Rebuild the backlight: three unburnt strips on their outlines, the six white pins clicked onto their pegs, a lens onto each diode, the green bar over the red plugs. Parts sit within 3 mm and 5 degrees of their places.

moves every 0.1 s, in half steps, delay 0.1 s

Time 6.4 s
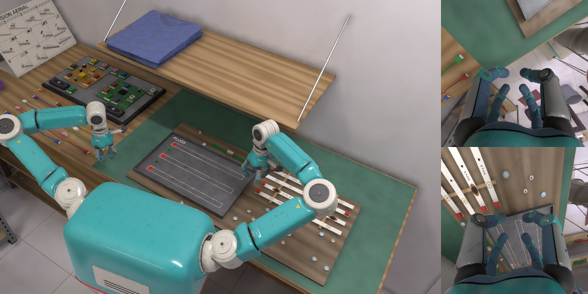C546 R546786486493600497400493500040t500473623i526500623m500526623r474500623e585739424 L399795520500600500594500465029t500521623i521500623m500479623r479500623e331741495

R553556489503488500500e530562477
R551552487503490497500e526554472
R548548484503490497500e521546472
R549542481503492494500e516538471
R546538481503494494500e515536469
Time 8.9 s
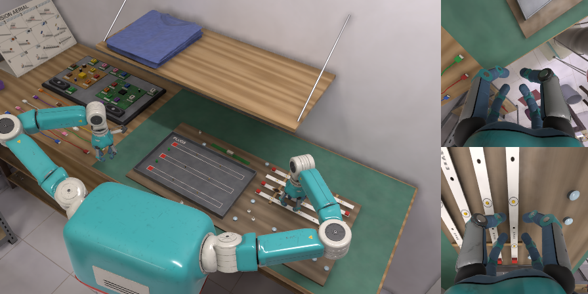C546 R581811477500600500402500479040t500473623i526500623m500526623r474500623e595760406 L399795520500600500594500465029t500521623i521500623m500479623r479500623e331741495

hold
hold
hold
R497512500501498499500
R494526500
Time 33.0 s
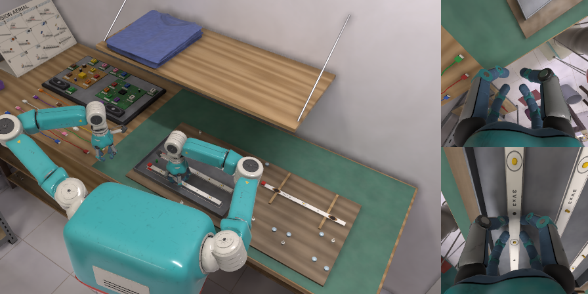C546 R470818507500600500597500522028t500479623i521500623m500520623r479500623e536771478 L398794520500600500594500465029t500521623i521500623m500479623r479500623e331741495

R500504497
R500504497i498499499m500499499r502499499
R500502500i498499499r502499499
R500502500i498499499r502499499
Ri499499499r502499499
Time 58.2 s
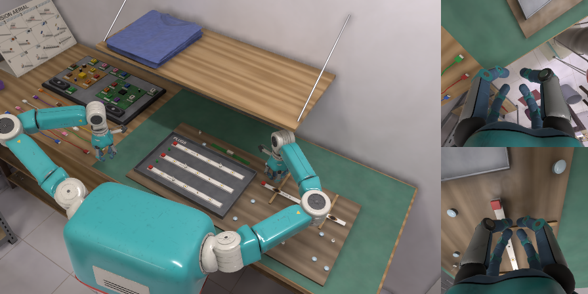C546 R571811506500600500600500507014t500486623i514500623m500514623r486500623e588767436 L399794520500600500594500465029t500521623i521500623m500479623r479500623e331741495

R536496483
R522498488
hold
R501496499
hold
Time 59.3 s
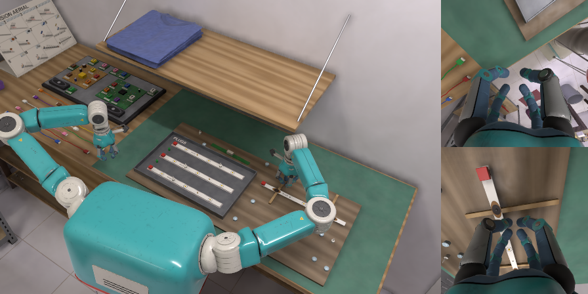C546 R580811498500600500600500502014t500486623i514500623m500514623r486500623e589766424 L403794522500600500592500461029t500521623i521500623m500479623r479500623e336741503

B500497437
L501498501 B500495432
B500493433
R501498499 B500491442
B500488454
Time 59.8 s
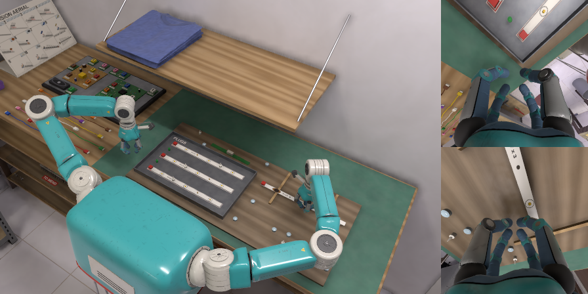C546 R595811466500600500598500479014t500486623i514500623m500514623r486500623e586766392 L428794531500600500580500440029t500521623i521500623m500479623r479500623e358741528

R499498501 B500487468
L499498499 B500485485
R497496503 L496498498
hold
hold
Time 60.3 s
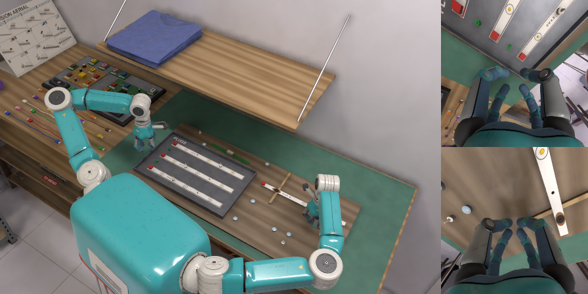C546 R598811456500600500596500472014t500486623i514500623m500514623r486500623e584766385 L436795533500600500576500434029t500521623i521500623m500479623r479500623e364741533

hold
L499498499
hold
hold
R499498499
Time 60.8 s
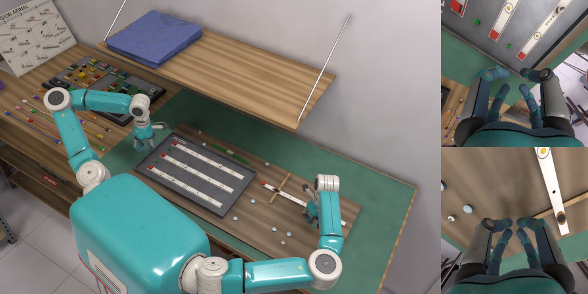C546 R598811455500600500596500472014t500486623i514500623m500514623r486500623e584766384 L436795532500600500575500434029t500521623i521500623m500479623r479500623e364741533

hold
B500500500
R507496493
R517494481
R533496471 L499498499
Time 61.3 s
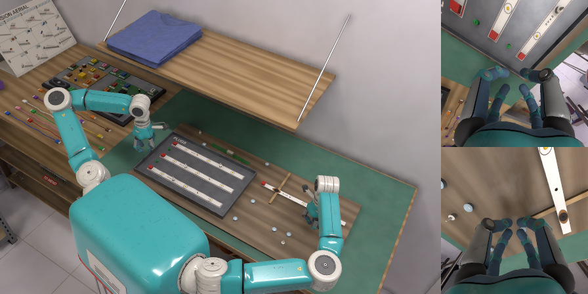C546 R598810453500600500596500471014t500486623i514500623m500514623r486500623e584766382 L436794532500600500575500434029t500521623i521500623m500479623r479500623e364741533

R548498463
R555496453 L496496498
R556496449
R548498457
R532498473
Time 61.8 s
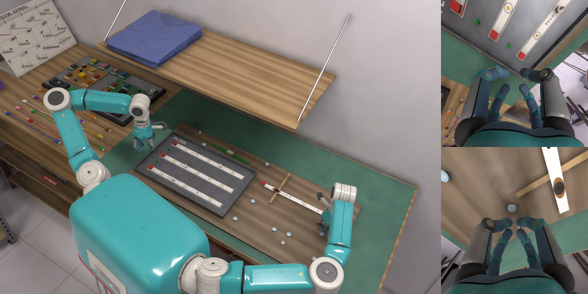C546 R612810443500600500596500471014t500486623i514500623m500514623r486500623e584765376 L436794532500600500575500434029t500521623i521500623m500479623r479500623e364741533

R514496486 L499498499
R504496493
hold
L501498499
R499498499
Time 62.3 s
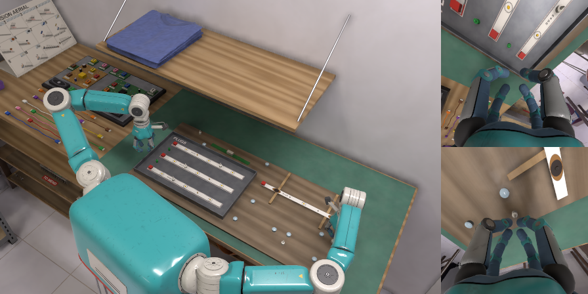C546 R615810441500600500596500472014t500486623i514500623m500514623r486500623e584765376 L435794532500600500575500434029t500521623i521500623m500479623r479500623e364741533

R499498496
hold
hold
R496512504
R494526508
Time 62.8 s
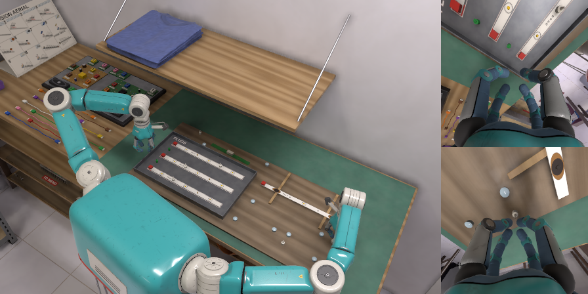C546 R615811440500600500596500471014t500486623i514500623m500514623r486500623e584766375 L436795532500600500575500434029t500521623i521500623m500479623r479500623e364741533

R494528506
R499522501t500504500i496500500m500496500r504500500
R499514499i495500500m500495500r505500500
R500506500t500504500i495500500m500495500r505500500
R500502500t500504500i494500500m500495500r506500500
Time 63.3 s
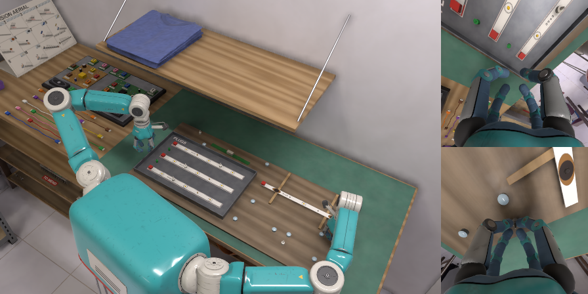C546 R614817442500600500596500472008t500489623i511500623m500511623r489500623e584768376 L436795532500600500575500434029t500521623i521500623m500479623r479500623e364741533

R499500499t500504501i494500500m500495500r506500500
Rt500504501i494500500m500495500r506500500
Rt500501500i497500499m500498499r503500499
Rt500503497i493500495m500494496r507500495
Rr507500495
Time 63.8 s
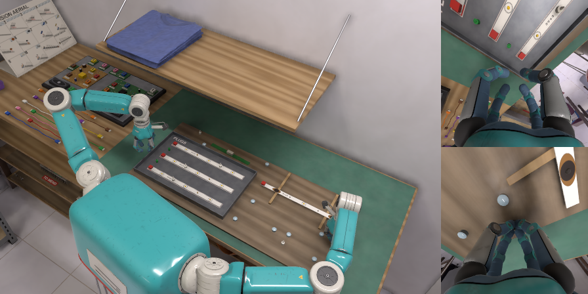C546 R614817442500600500596500472002t500492624i508500625m500508624r493500625e584768376 L436795532500600500575500434029t500521623i521500623m500479623r479500623e364741533

hold
Ri494500497r506500497
R499490499
R500478500m500496498
R491462505
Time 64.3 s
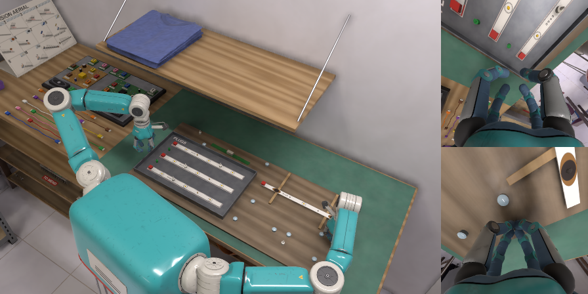C546 R614817441500600500596500472001t500493623i508500623m500507623r493500624e584768376 L436795532500600500575500434029t500521623i521500623m500479623r479500623e364741533

R476452515
R445458533
R411476554
R389490569
R384496575
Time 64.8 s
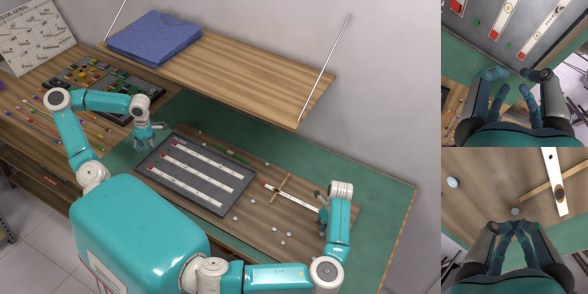C546 R600809450500600500596500472001t500493623i508500623m500507623r493500624e584766382 L436795532500600500575500434029t500521623i521500623m500479623r479500623e364741533

R384498572
R384498572
R384498572
R384498572e479498589
R384498572
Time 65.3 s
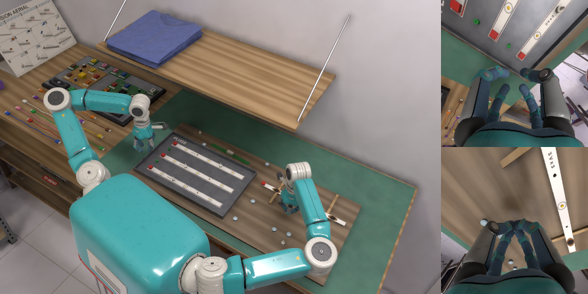C546 R569809470500600500596500472001t500493623i508500623m500507623r493500624e581767402 L436795532500600500575500434029t500521623i521500623m500479623r479500623e364741533

R382496573
R384496572
R385498571
R384498572
R384498572
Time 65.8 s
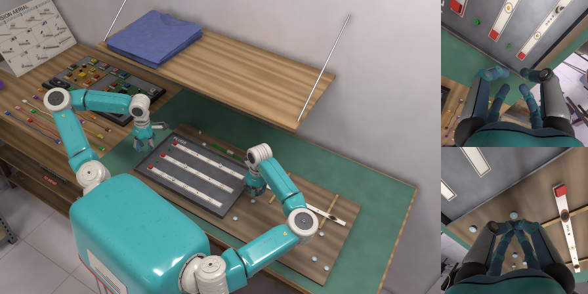C546 R538809489500600500596500472001t500493623i508500623m500507623r493500624e568766428 L436795532500600500575500434029t500521623i521500623m500479623r479500623e364741533

R384496572
R385498571
R395498564
R412500553
R437504538
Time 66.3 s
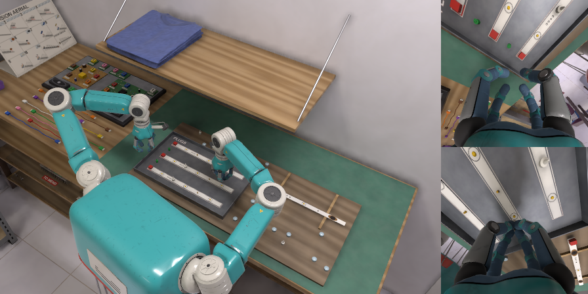C546 R509809508500600500596500471001t500493623i507500623m500507623r493500624e545764448 L436795532500600500575500434029t500521623i521500623m500479623r479500623e364741533

R463510522
R481510509
hold
hold
hold
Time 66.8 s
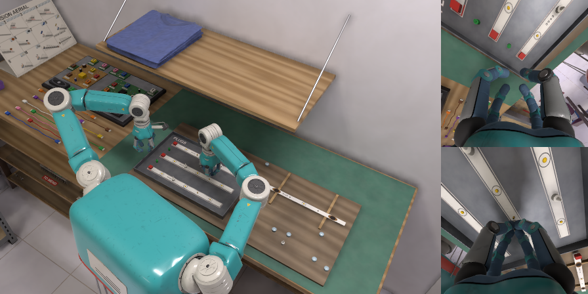C546 R501811512500600500596500472001t500493623i507500623m500507623r493500624e539765451 L436795532500600500575500434029t500521623i521500623m500479623r479500623e364741533

hold
hold
R497504497
R496510498
R496512498
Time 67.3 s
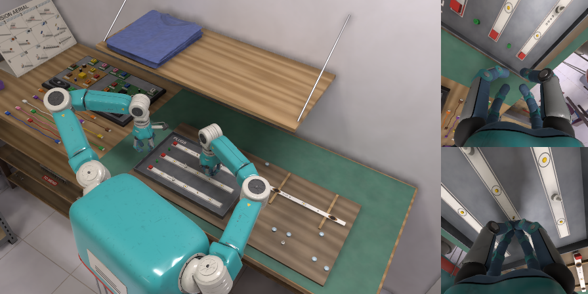C546 R501812512500600500596500472001t500493623i507500623m500507623r493500624e539766451 L436795532500600500575500434029t500521623i521500623m500479623r479500623e364741533

R499510499
R500508497
R500506497
R500506500
R500510500
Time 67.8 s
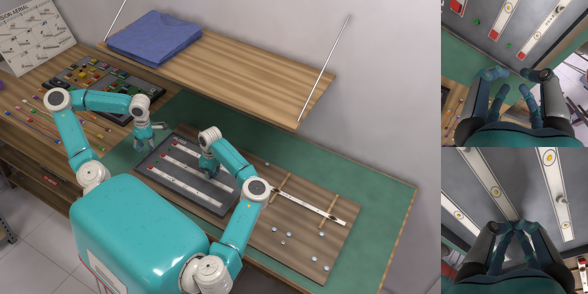C546 R501815512500600500596500472001t500493623i507500623m500507623r493500624e540767451 L436795532500600500575500434029t500521623i521500623m500479623r479500623e364741533

R499514499
R499518499
R499524499
R499526499
R500526500
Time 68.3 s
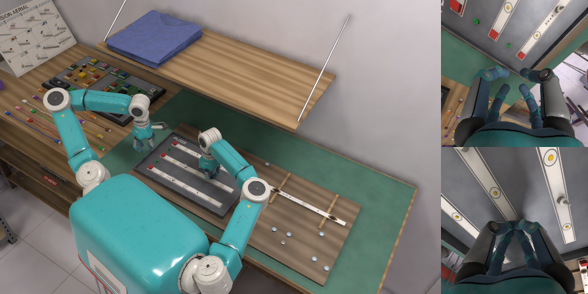C546 R501816512500600501596500472001t500493622i507500623m500507623r493500623e540768451 L435794532500600500575500434029t500521623i521500623m500479623r479500623e364741533

R500526500 L501498501
hold
hold
R501508499t500502499i496500498r505500498
R503494497t500501500i498500500m500499500r502500500
R510474488t500499500i501500500m500501500r499500500
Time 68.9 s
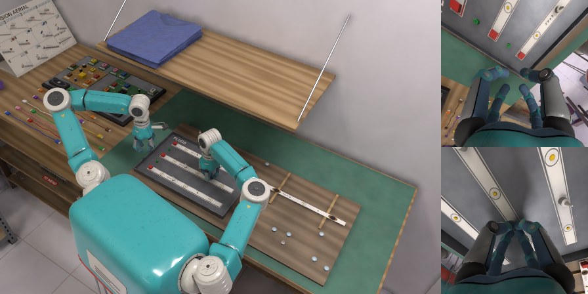C546 R501817512500600500596500472001t500492623i508500623m500507623r493500623e540768451 L436795532500600500575500434029t500521623i521500623m500479623r479500623e364741533

R523458472t500498500i502500500m500502500r498500500
R551464443t500498499i503500499m500504500r496500500
R577482416t500497499i506500500m500506500r493500500
R589496402t500497500i505500500
R590498400t500497500r496500500
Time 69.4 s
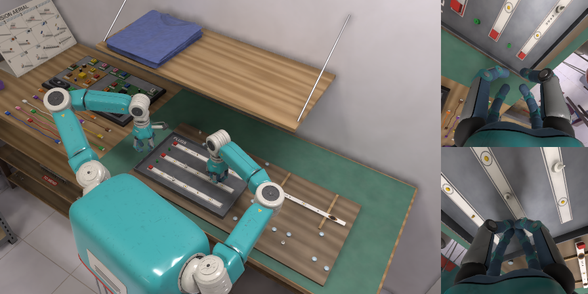C546 R514811499500600501596500472010t500488623i512500623m500511623r489500623e559766438 L436795532500600500575500434029t500521623i521500623m500479623r479500623e364741533

R587496400
R587496400
R590498400
R590498400
R590498400
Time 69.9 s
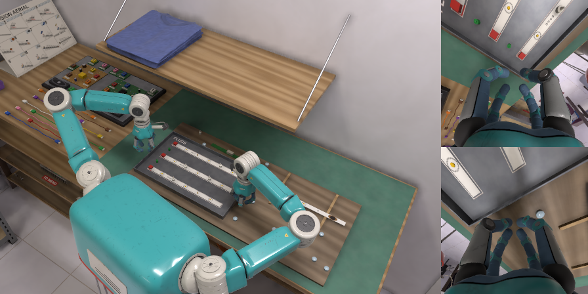C546 R538811472500600501596500472014t500486623i514500623m500514623r486500623e579767408 L436795532500600500575500434029t500521623i521500623m500479623r479500623e364741533

R589496402
R589496402
R586498405
R574498416
R560498432
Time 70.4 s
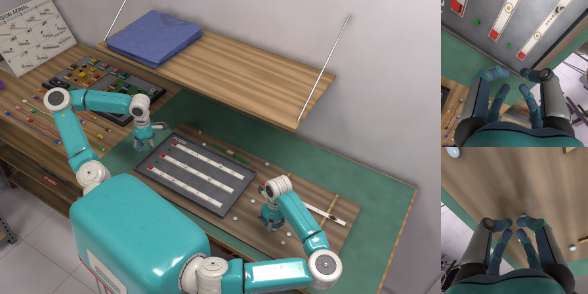C546 R562811446500600500596500472014t500486623i514500623m500514623r486500623e584765375 L436794532500600500575500434029t500521623i521500623m500479623r479500623e364741533

R541496456
R525496474
R510498488
hold
hold
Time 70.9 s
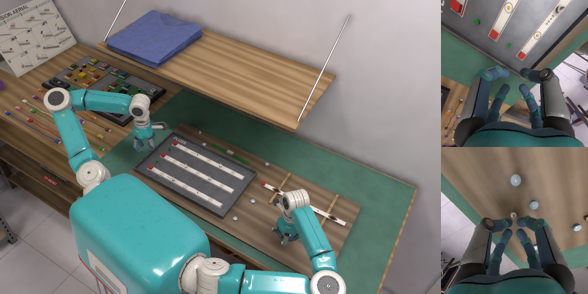C546 R570811438500600500596500472014t500486623i514500623m500514623r486500623e583763366 L436795532500600500575500434029t500521623i521500623m500479623r479500623e364741533

hold
hold
R494512503
R491526505
R493530504
R496522501t500503500i495500500m500496500r504500500
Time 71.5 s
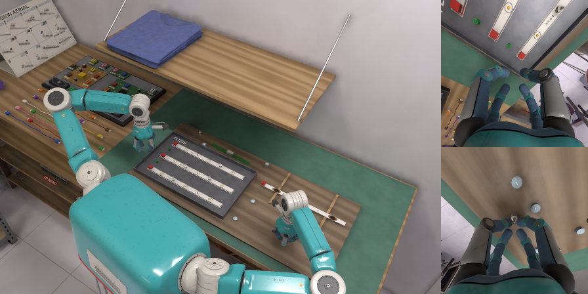C546 R569814439500600500596500472014t500486623i514500623m500514623r486500623e583766368 L436795532500600500575500434029t500521623i521500623m500479623r479500623e364741533

R497514500t500504500r505500500
R499508499t500504500i494500500m500496500r505500500
Rt500504500i494500499m500495500r506500499
R499500499t500504500i494500499m500495500r506500499
Rt500504500i494500500m500495500r506500500
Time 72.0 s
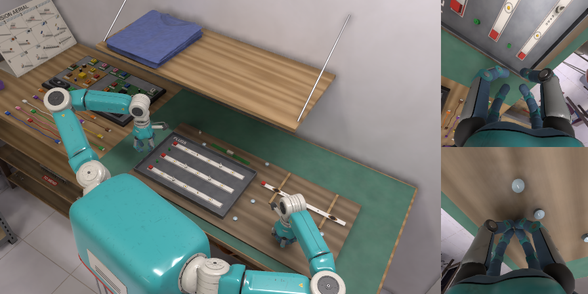C546 R568818439500600500596500472005t500491623i508500623m500509623r491500623e583767368 L436795532500600500575500434029t500521623i521500623m500479623r479500623e364741533

Rt500505500i499500500m500499500r501500500
Rt500501499i496500498m500496498r504500498
Rt500503498i493500495m500493496r507500495
R501498499
R500486500m500494497r506500497
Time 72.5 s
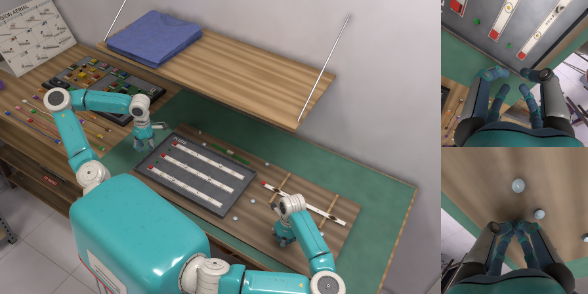C546 R568818439500600500596500472001t500493623i507500624m500507623r493500623e583767368 L436795532500600500575500434029t500521623i521500623m500479623r479500623e364741533

R497472500i494500497
R486458508
R470452520
R444464540
R421480553
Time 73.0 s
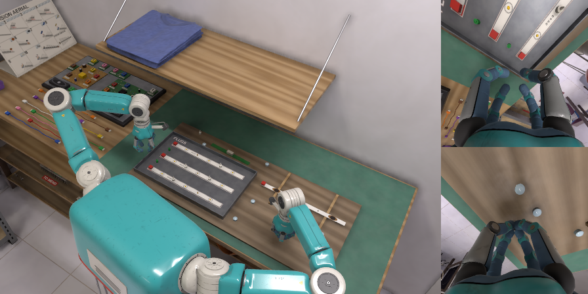C546 R564809442500600500596500471001t500493623i507500623m500507623r493500624e584765375 L436794532500600500575500434029t500521623i521500623m500479623r479500623e364741533

R411492560e500506596
R411496563e493500600
R412498561
R411498560
R411498560
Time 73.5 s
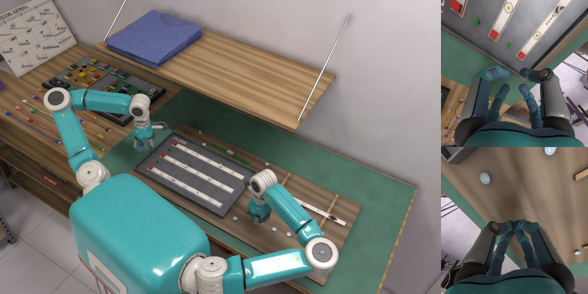C546 R541808458500600500596500472001t500493623i507500623m500507623r493500624e581766402 L436795532500600500575500434029t500521623i521500623m500479623r479500623e364741533

R409498561
R409498561
R411498560
R414498560
R411496560
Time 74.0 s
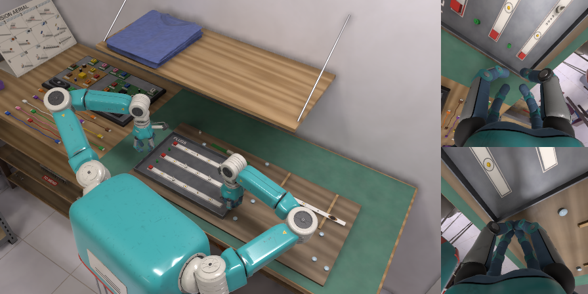C546 R517809474500600500596500472001t500493623i507500623m500507623r493500624e568765428 L436795532500600500575500434029t500521623i521500623m500479623r479500623e364741533

R411496560
R412498559
R421500553
R432502545
R455506531
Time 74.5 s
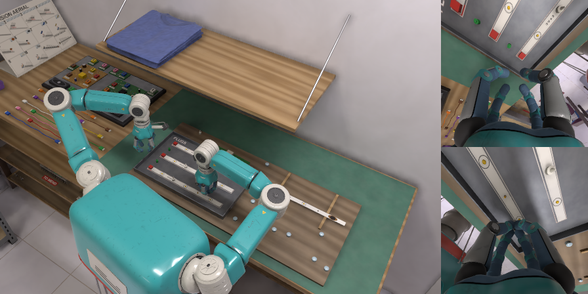C546 R495809490500600500596500472001t500493623i507500623m500507623r493500624e549764446 L436795532500600500575500434029t500521623i521500623m500479623r479500623e364741533

R477510516
R491506505
R497502500
R499498499
hold
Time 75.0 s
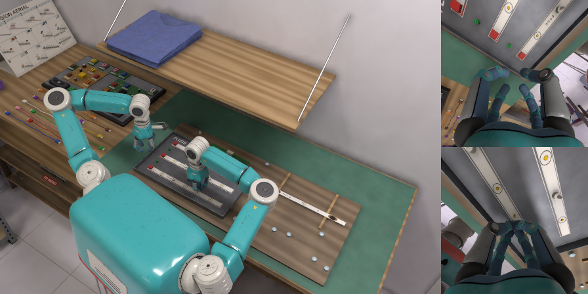C546 R490811493500600500596500472001t500493623i507500623m500507623r493500624e546765448 L436795532500600500575500434029t500521623i521500623m500479623r479500623e364741533

hold
R497506503
R496514504
R497516503
R499510501
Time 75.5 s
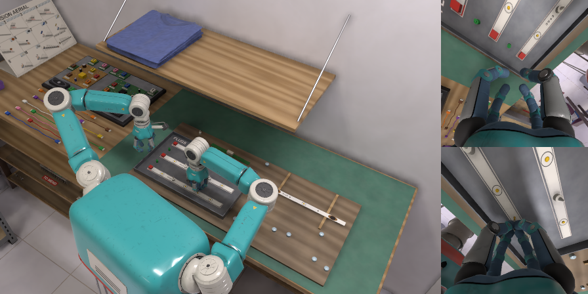C546 R490813494500600500596500472001t500493623i507500623m500507623r493500624e545766448 L436795532500600500575500434029t500521623i521500623m500479623r479500623e364741533

R499506499
R499504499
R499508499
R499512499
R499514499
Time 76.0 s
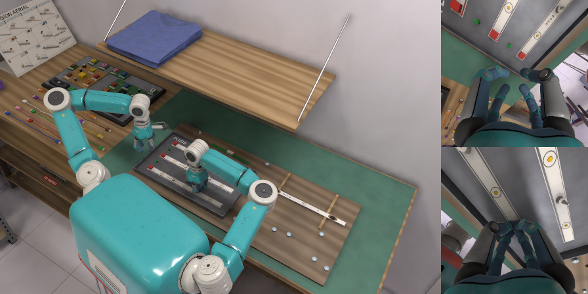C546 R490815494500600500596500472001t500493623i507500623m500507623r493500624e545767448 L436794532500600500575500434029t500521623i521500623m500479623r479500623e364741533

R499518499
R499522499
R499524499
R499520499
R499522499
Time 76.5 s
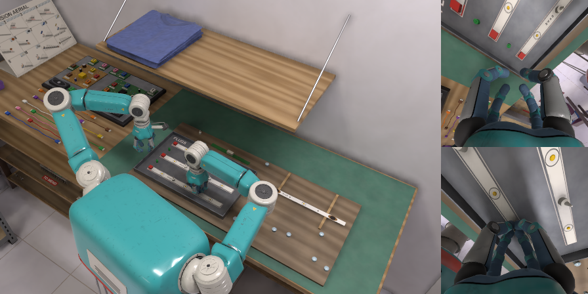C546 R490817494500600501596500472001t500493623i507500623m500507623r493500623e545768448 L436794532500600500575500434029t500521623i521500623m500479623r479500623e364741533

hold
hold
R499508499t500501499i497500499m500497499r503500499 Lt500495500i496500500m500504500r504500500
R500494497t500500501i499500500m500499500r501500500
R507472490t500499500i501500500m500502500r498500500 Lt500494500i495500500m500505500r504500500
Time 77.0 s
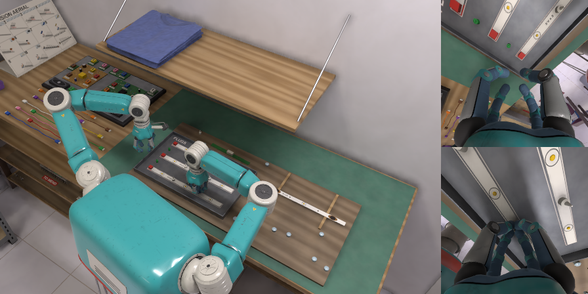C546 R490817494500600500596500472002t500493623i507500623m500507623r493500623e545768448 L436795532500600500575500434025t500519623i519500623m500481623r481500623e364741533

R520454478t500497500i503500500m500503500r497500500 Lt500499500i499500500m500501500r501500500
R549460447t500497499i504500499m500505500r495500500 Lt500492496i489500495m500511495r511500495
R578478420t500496499i506500500m500506500r494500500 Lt500499500i498500500m500502500r503500500
R594492405t500496500i505500500 Lt500494498i492500497m500508497r508500497
R593496403 Lt500490494i486500492m500514492r514500492
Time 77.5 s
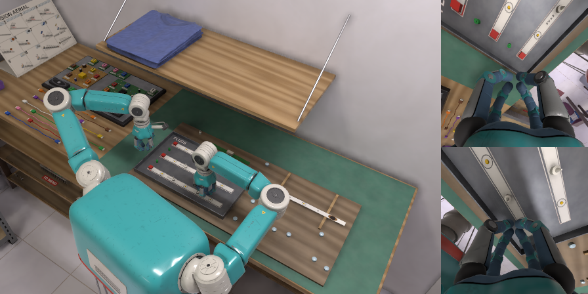C546 R502809482500600501596500472011t500488623i512500623m500512623r488500623e562765435 L436795532500600500575500434011t500513622i512500621m500488621r488500621e364741533

R592498402 Lt500502500i503500501m500497501r497500501
R592498405 Lt500505503i506500504m500494504r494500504
R593498403
R593498403 Lm500497502
R593498403
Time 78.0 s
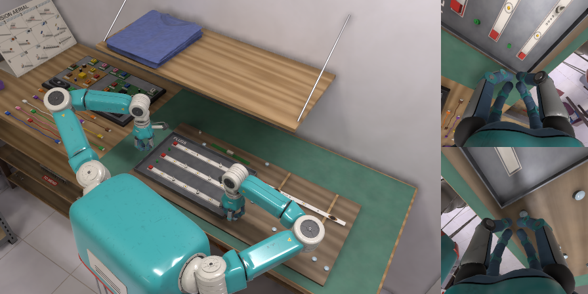C546 R525810459500600501596500472015t500486623i514500623m500514623r486500623e578766410 L436795532500600500575500434013t500513623i513500623m500487623r487500623e364741533

R593496406
R593492406
R592486405
R589468407
R580448419
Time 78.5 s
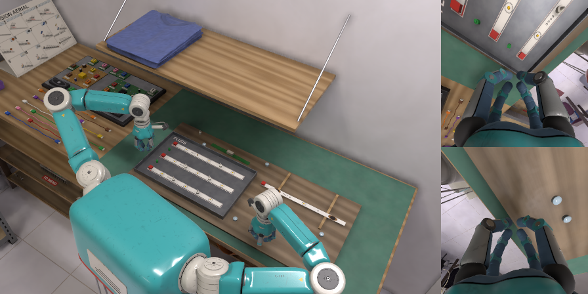C546 R552808431500600500596500472015t500486623i514500623m500514623r486500623e581760361 L436795532500600500575500434015t500514623i514500623m500486623r486500623e364741533

R554440443
R528446471
R512460489
R503474497
R499486499e497488500
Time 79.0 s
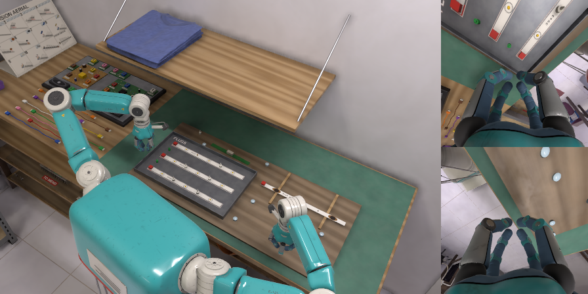C546 R563795420500600500596500471015t500486623i514500623m500514623r486500623e576754350 L436795532500600500575500434015t500514623i514500623m500486623r486500623e364741533

R499494499e499494501
Re500500500
hold
hold
hold
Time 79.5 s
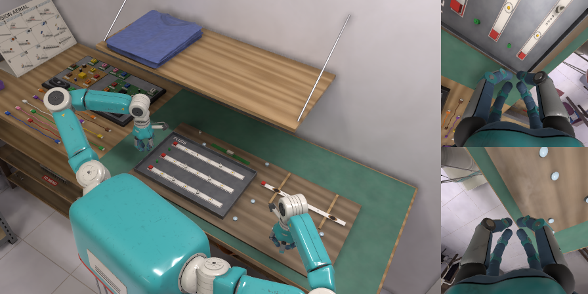C546 R563794420500600500596500471015t500486623i514500623m500514623r486500623e576753350 L436795532500600500575500434015t500514623i514500623m500486623r486500623e364741533

L500498500
L504498507
L515500519504500502500
L526504530506502503500e532510522
L536508538504502502500e542520529
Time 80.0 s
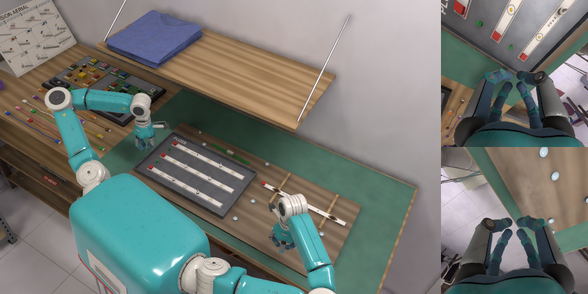C546 R563794420500600500596500471015t500486623i514500623m500514623r486500623e576753350 L438795535499600502575502434015t500514623i514500623m500486623r486500623e368741535

L544514544504502502500e546528534
L548520545503502500500e550536535
L550526541e549544534
L546532537497500497500e545550529
L540532531497498497500e538552525
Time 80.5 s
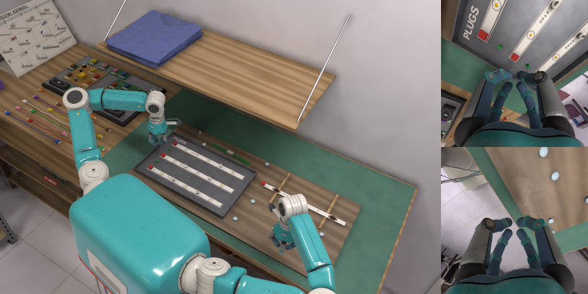C546 R563795420500600500596500471015t500486623i514500623m500514623r486500623e576753350 L450800547498600503574503433015t500514623i514500623m500486623r486500623e380751544

L532530525496498498500e529546519
L522522518496498498500e521538513
L511512509
L503504503
hold
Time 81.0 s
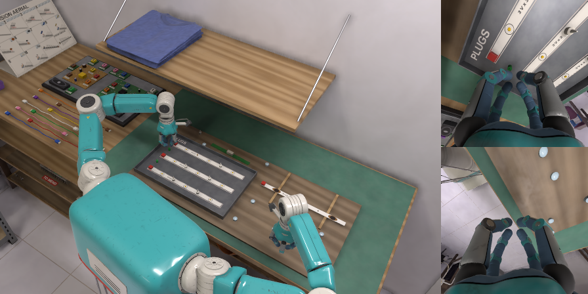C546 R563795420500600500596500471015t500486623i514500623m500514623r486500623e576753350 L457807552499600500575500434015t500514623i514500623m500486623r486500623e385759547

hold
hold
L508498506
L518502516
L533506529
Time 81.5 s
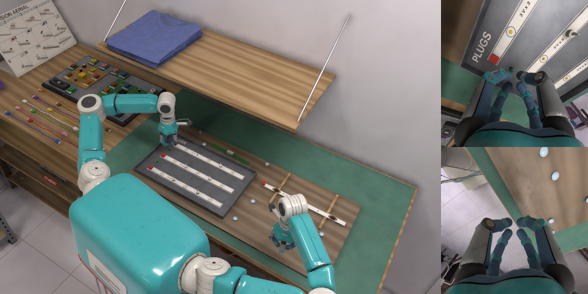C546 R563795420500600500596500471015t500486623i514500623m500514623r486500623e576753350 L459807554500600500575500434015t500514623i514500623m500486623r486500623e387760547

L546508542
L559508554
L568508563
L572506567
L572504567
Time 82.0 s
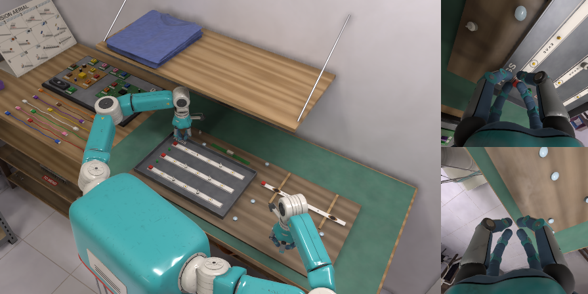C546 R563795420500600500596500471015t500486623i514500623m500514623r486500623e576753350 L474810569499600499575500434015t500514623i514500623m500486623r486500623e406764549

L565502560
L555500549
L540498536
L525498523
L510496510
